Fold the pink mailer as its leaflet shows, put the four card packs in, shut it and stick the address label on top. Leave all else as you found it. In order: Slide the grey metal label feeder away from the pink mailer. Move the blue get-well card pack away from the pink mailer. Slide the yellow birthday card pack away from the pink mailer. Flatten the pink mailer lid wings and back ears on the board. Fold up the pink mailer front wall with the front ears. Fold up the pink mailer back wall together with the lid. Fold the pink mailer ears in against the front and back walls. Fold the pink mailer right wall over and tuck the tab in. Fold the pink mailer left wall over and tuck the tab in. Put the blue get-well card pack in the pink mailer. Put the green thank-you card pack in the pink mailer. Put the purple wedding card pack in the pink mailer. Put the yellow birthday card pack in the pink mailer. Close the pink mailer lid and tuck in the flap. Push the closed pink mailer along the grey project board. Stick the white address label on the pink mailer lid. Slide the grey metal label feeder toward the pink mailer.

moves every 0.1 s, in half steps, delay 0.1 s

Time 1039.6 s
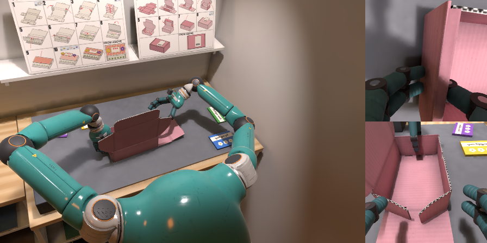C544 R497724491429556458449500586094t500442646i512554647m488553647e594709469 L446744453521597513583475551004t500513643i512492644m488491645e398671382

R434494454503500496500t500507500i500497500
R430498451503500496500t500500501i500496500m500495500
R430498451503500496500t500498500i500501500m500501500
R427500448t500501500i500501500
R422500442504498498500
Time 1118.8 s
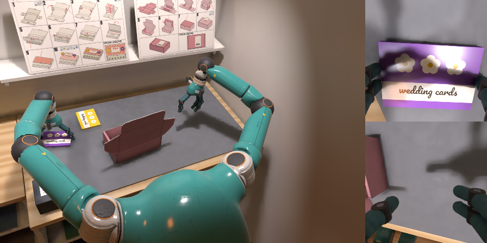C544 R533716499480597487581524553070t500456646i512543647m488543646e605678467 L386746465499600504598501518119t500573646i512436647m488436647e402678390

L571438504497480499500e508454498
L586450504497474499500
L594460502499472498500
L594464502499474498500
L595464504499474498500
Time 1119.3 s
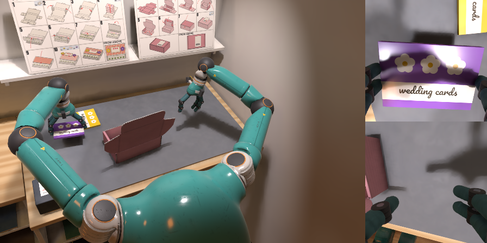C544 R533716499480597487581524553070t500456646i512543647m488543646e605679467 L404731465498600503593500536119t500573646i512436647m488436647e403668389

L597468505499476498500
L602476505499482498500
L602486505497488499500e532480525
Re502492499 L602494505500492500500e535478528
L602500505500496500500
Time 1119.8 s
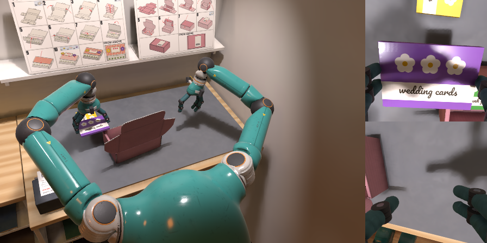C544 R533716499480597487581524553070t500456646i512543647m488543646e605679467 L431723466499600502585500553119t500573646i512436647m488436647e410661394

L602502505
L602504505
L600502506
L600502506
L593504505
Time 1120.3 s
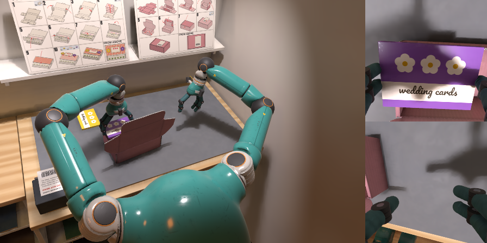C544 R533716499480597486581524553070t500456646i512543647m488543646e605678466 L458724468498600502584500555119t500573646i512436647m488436647e421659402

L558502501
L520500500
Lt500488504i500513502
L498500501
L501504502
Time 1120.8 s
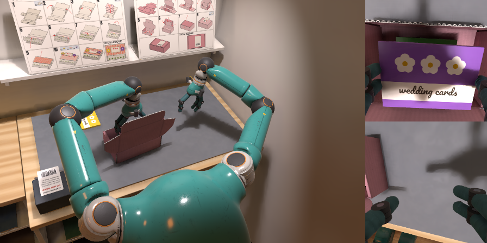C544 R533716499480597487581524553070t500456646i512543647m488543646e605678466 L471724468498600502584500555119t500573646i512436647m488436647e428659407

L503530501
L503558501e499522507
L504570503e502526510
L504564503
L501550502
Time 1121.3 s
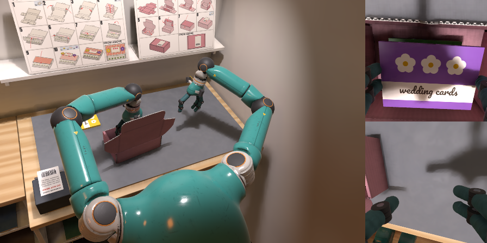C544 R533716499480597487581524553070t500456646i512543647m488543646e605678466 L472734468499600502584500554120t500573646i512437647m488436647e428663409

L500536500t500490503i500509501m500506501
L500520500t500497501i500503500m500502500
L500506500t500501500i500499500m500499500
Lt500502499i500498500m500498500
Lt500503499i500497501m500497501
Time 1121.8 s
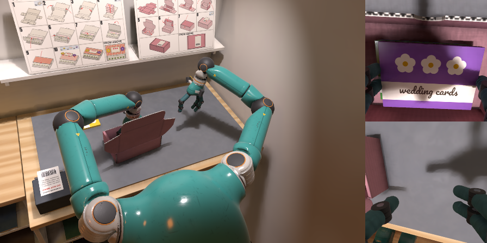C544 R533716499480597487581524553070t500456646i512543647m488543646e605678466 L472743469499600502584500554122t500575645i512436646m488436647e428667410

Lt500504498i500496500m500496500
Lt500506497i500489499m500490499
Lt500503498m500491498
Lt500499500
Lt500498501i500498499
